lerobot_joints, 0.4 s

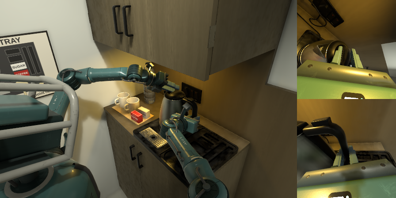R joints 100 8 -99 83 26 -57 84, 653 83 134, 92 27 -28, 29 -95 6, 16. L joints 132 48 -118 94 -93 38 84, 633 207 238, 82 -29 -49, 14 -74 66, 27. Torso joints 247. Base. Camera 125 -399 629, 45 75 -49, 84 -53 -5
{"right_j1.pos": 99.7, "right_j2.pos": 8.0, "right_j3.pos": -99.1, "right_j4.pos": 82.6, "right_j5.pos": 25.9, "right_j6.pos": -56.7, "right_j7.pos": 83.6, "right_grip.pos": 15, "left_j1.pos": 132.0, "left_j2.pos": 47.6, "left_j3.pos": -117.9, "left_j4.pos": 93.7, "left_j5.pos": -92.8, "left_j6.pos": 38.5, "left_j7.pos": 84.1, "left_grip.pos": 24, "t1.pos": 246.8, "forward.pos": 0.0, "left.pos": 0.0, "turn_left.pos": 0.0}

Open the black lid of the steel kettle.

{"right_j1.pos": 99.7, "right_j2.pos": 8.1, "right_j3.pos": -99.1, "right_j4.pos": 82.7, "right_j5.pos": 25.8, "right_j6.pos": -56.5, "right_j7.pos": 83.4, "right_grip.pos": 10, "left_j1.pos": 132.7, "left_j2.pos": 46.7, "left_j3.pos": -119.3, "left_j4.pos": 93.8, "left_j5.pos": -92.8, "left_j6.pos": 37.5, "left_j7.pos": 85.1, "left_grip.pos": 24, "t1.pos": 246.2, "forward.pos": 0.0, "left.pos": 0.1, "turn_left.pos": 0.0}
